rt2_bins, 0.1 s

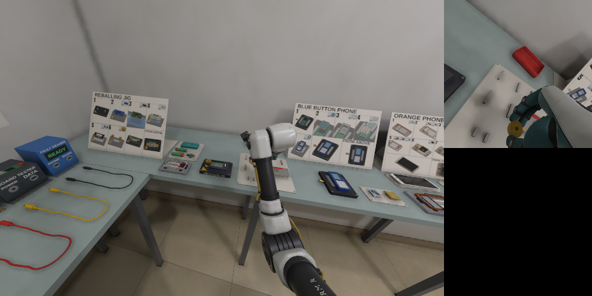R 577 -361 74, 1 1 -100, 86 -51 0, 18, tips 14 30 124, 24 63 125, 6 63 125, -10 43 56, -22 42 50. Base. Camera 171 -33 461, 80 -29 -53, -31 -95 5

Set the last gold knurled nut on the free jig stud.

0 138 142 128 128 128 117 247 128 128 128 128 128 128 128 128 128 128 128 128 128 128 128 128 128 128
